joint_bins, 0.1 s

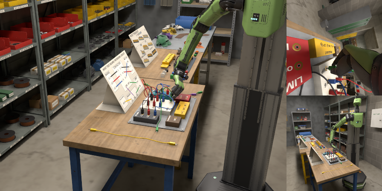R joints -51 40 68 42 -18, 129 -443 870, 54 -31 -78, 61 78 12, 2, tips 12 35 125, 16 57 126, 7 46 62, -10 43 56. Torso joints 924. Base. Camera 1794 370 1676, -78 -48 -40, -53 85 1

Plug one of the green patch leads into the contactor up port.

129 128 127 128 132 1 128 130 126 129 125 126 128 128 128 128 128 128 128 128 128 128
